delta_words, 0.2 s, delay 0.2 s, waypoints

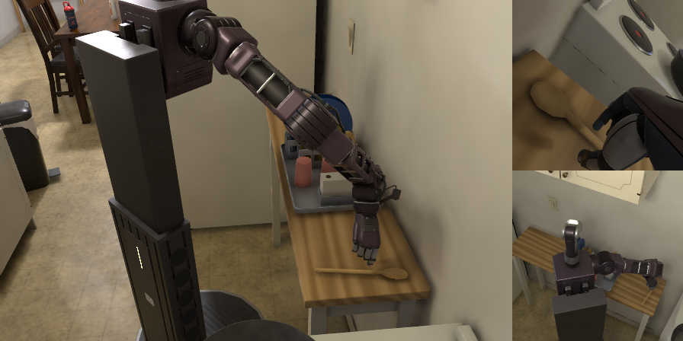R 248 826 870, -3 99 11, -5 11 -99, 17, tips 13 19 104, 13 60 105, 6 37 62, -8 34 55, -18 32 50. Base. Camera 871, -2 54 84, 100 4 0

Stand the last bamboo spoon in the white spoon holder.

R right 4 up 1 near 19 tipnear 5 cw 2 tipright 1 open 1t500500500m500499500l500500499 B500499500
